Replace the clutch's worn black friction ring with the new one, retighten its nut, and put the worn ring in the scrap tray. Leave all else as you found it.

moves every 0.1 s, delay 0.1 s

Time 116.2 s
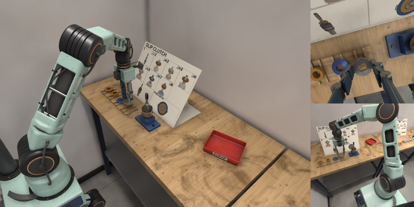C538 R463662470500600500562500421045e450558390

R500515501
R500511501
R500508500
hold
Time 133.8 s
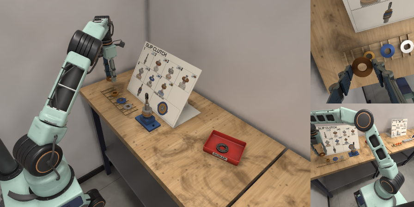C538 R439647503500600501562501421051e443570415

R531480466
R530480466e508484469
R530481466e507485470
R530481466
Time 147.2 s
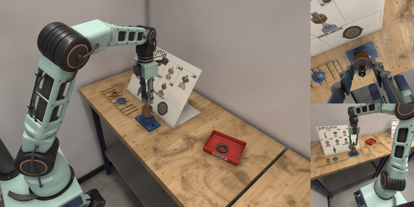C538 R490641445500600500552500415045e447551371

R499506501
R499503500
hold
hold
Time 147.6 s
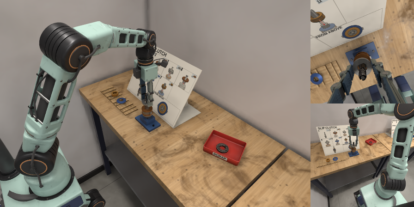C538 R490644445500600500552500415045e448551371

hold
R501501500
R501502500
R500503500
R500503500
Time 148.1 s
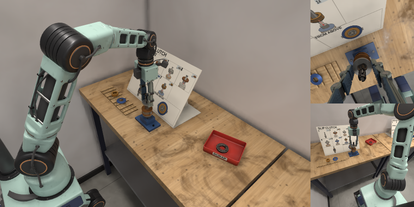C538 R490645445500600500552500415045e448551371

R500504500
R500504500
hold
hold
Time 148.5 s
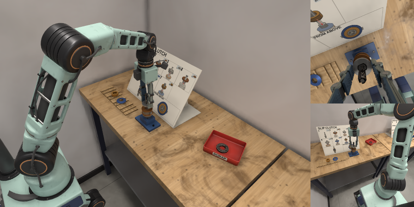C538 R490646445500600500552500415045e448552372

hold
R500503500
R501507500
R501509500
R500508500
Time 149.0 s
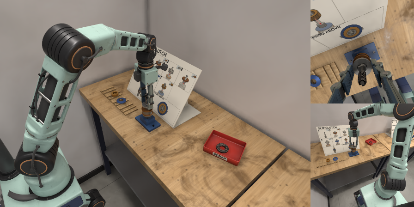C538 R490648445500600500552500415045e449552372

R501506500
R501505500
R501504500
R501503500
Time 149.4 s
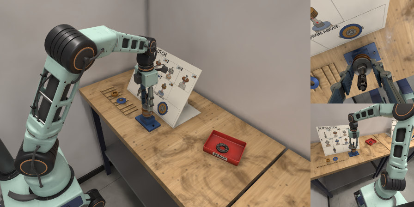C538 R490651445500600500552500415045e450553372

hold
hold
hold
R501500500500500500514
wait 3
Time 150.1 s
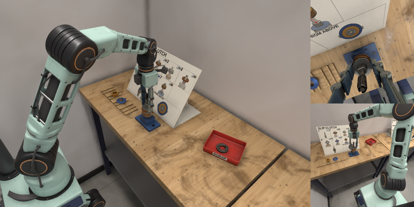C538 R490651445500600500552500415045e450553372

hold
hold
hold
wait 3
R500495500
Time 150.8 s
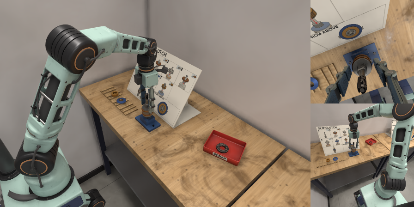C538 R490651445500600500552500415059e450553372

R500489499
R500483500
R500478501
R500472501
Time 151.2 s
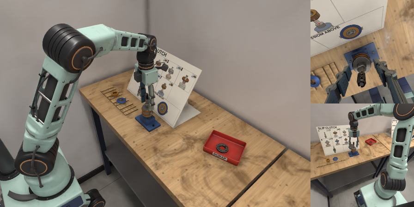C538 R490647445500600500552500415059e449552372

R500465500
R499459500
R496459503
R486474514500499500500
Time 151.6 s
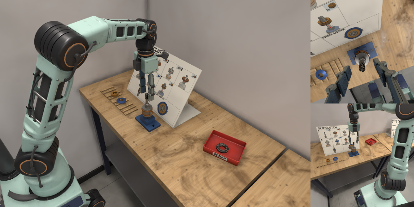C538 R490632445500600500552500415059e445550371

R476495526
R471512533499497500500
R470520534500496500500
R470523533500496500500
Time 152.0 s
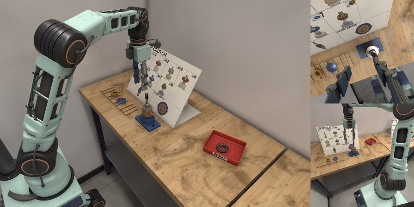C538 R481628454500600500554500416059e444551375

R470524532500496500500
R469525533501496500500
R469524533501496501500
R469523532501497501500
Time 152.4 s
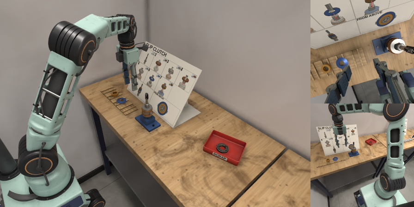C538 R468638469500600499559499419059e447555385

R471524531501498500500
R475527525
R481531518
R489534509
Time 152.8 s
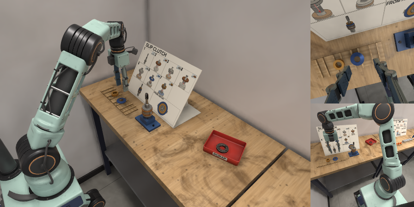C538 R456649482500600500562500421059e449560396

R495534504
R499530500
R500527499
R501521500
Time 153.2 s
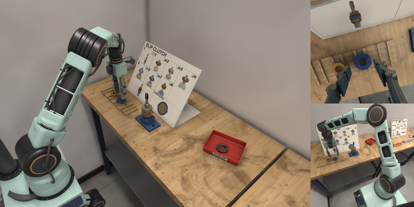C538 R453663484500600500562500421059e451564401

R501516500
R501512500
R500508499
hold
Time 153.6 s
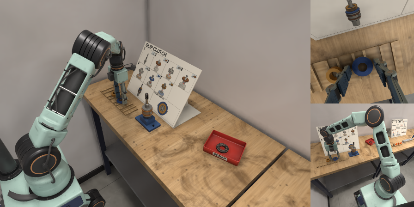C538 R453671484500600500562500421059e452567403

hold
hold
R500499501500500500497
R501498501500500500482
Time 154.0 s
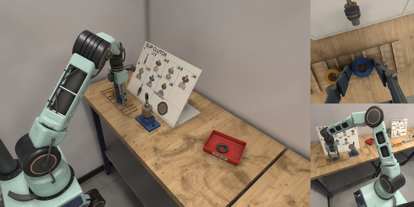C538 R453672484500600500562500421059e452567403

hold
hold
hold
hold
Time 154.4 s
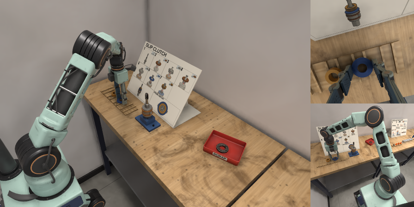C538 R453671484500600500562500421050e452567403

hold
R499495499
R499489499
R500482500
R502476501
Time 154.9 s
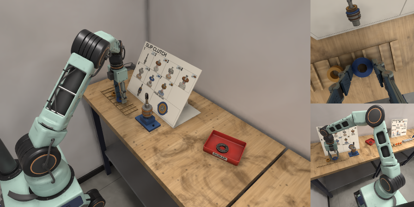C538 R453669484500600501562500421050e452566402

R501470501
R501464499
R506461493
R514460486
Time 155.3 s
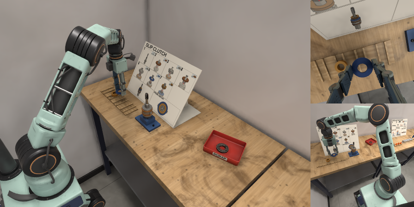C538 R454654484500600501562500421050e449562399

R522464478
R527470472
R529473470
R529473470
